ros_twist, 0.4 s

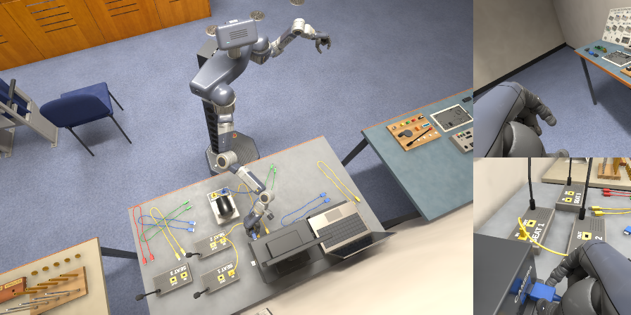R 504 -674 127, 43 -40 -81, -68 -73 0, 7, tips 17 32 124, 16 62 125, 6 45 63, -10 43 55, -22 42 51. L 412 468 429, 47 3 -88, -61 -72 -34, 19, tips 15 -23 124, 15 -71 126, 6 -44 74, -10 -40 66, -21 -39 60. Base. Camera 503 -872 1477, -20 38 -90, 89 46 0

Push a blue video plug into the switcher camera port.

right_twist: {linear: {x: -0.016, y: 0.013, z: 0.001}, angular: {x: 0.00, y: 0.00, z: 0.00}}
right_gripper: {position: 0.000}
right_thumb: {thumb_x: 0.000, thumb_y: 0.000, thumb_z: 0.000}
right_index: {index_x: 0.000, index_y: 0.000, index_z: 0.000}
right_middle: {middle_x: 0.000, middle_y: 0.000, middle_z: 0.000}
right_ring: {ring_x: 0.000, ring_y: 0.000, ring_z: 0.000}
right_little: {little_x: 0.000, little_y: 0.000, little_z: 0.000}
left_twist: {linear: {x: -0.001, y: -0.001, z: 0.001}, angular: {x: 0.00, y: 0.00, z: 0.00}}
left_gripper: {position: 0.019}
left_thumb: {thumb_x: 0.000, thumb_y: 0.000, thumb_z: 0.000}
left_index: {index_x: 0.000, index_y: 0.000, index_z: 0.000}
left_middle: {middle_x: 0.000, middle_y: 0.000, middle_z: 0.000}
left_ring: {ring_x: 0.000, ring_y: 0.000, ring_z: 0.000}
left_little: {little_x: 0.000, little_y: 0.000, little_z: 0.000}
cmd_vel: {linear: {x: 0.000, y: 0.000}, angular: {z: 0.000}}
